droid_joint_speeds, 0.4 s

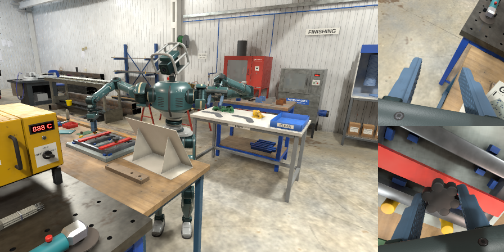R joints 72 132 -92 119 -86 71 -112, 140 -558 114, 1 1 -100, 99 15 1, 42. L joints 118 72 -93 116 -106 60 40, 535 290 396, 83 -17 -53, -19 -98 2, 49. Torso joints 434. Base. Camera 1697 238 619, -96 -6 -28, -7 100 2

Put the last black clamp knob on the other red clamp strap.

[0.00, 0.00, -0.02, -0.01, 0.00, -0.02, -0.01, 0.71, 0.00, 0.00, 0.00, 0.00, 0.00, 0.00, 0.00, 0.55, 0.000, 0.000, 0.000, 0.000]
